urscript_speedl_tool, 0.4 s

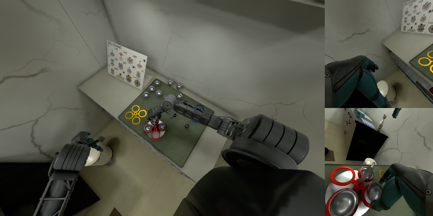R -61 753 293, -2 100 -1, -99 -2 -15, 33, tips 15 13 125, 14 77 125, 7 45 63, -10 43 56. L -346 566 95, 0 100 0, 76 0 -65, 96, tips 15 12 123, 21 -106 124, 4 -106 125, -13 -107 122. Base. Camera 1673, 0 89 45, 100 0 0

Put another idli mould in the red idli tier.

speedl(in_tool([-0.002, 0.008, 0.042, 0.00, 0.00, 0.00]), a=5) # right
rq_move(208) # right
set_thumb([-0.002, -0.005, 0.000]) # right
set_index([0.001, 0.006, 0.001]) # right
set_middle([0.000, 0.000, 0.000]) # right
set_ring([0.000, 0.003, -0.001]) # right
speedl(in_tool([0.000, 0.000, 0.000, 0.00, 0.00, 0.00]), a=5) # left
rq_move(0) # left
set_thumb([0.000, 0.000, 0.000]) # left
set_index([0.000, 0.000, 0.000]) # left
set_middle([0.000, 0.000, 0.000]) # left
set_ring([0.000, 0.000, 0.000]) # left
set_base([0.000, 0.000, 0.000])
